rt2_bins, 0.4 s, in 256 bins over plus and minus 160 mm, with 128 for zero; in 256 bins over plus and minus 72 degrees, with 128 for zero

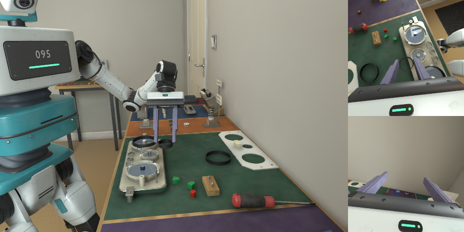R 428 -272 496, 91 41 -7, 42 -90 11, 128. L 427 186 80, 15 -49 -86, -96 -29 -1, 51. Base. Camera 737 -504 395, -35 89 -29, 93 36 -3

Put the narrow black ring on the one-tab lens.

0 128 128 128 128 128 128 0 98 98 128 128 128 118 164 128 128 128
